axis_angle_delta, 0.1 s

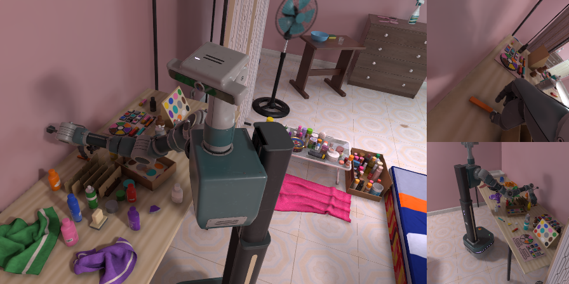R 514 -555 38, 0 0 -100, -46 -89 0, 12, tips 15 28 124, 15 67 126, 7 43 74, -10 40 66, -22 39 60. Base. Camera 200 582 988, -18 -77 -61, -98 16 9

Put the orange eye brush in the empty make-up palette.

position: 0.0 0.0 -0.4; rotation: -0.32 -0.17 0.93 0.1; gripper: 1.2; thumb: 0.0 0.0 0.0; index: 0.0 -0.1 0.0; middle: 0.0 0.0 -0.1; ring: 0.0 0.0 0.0; little: 0.0 0.0 0.0
base: 0.0 0.0 0.0
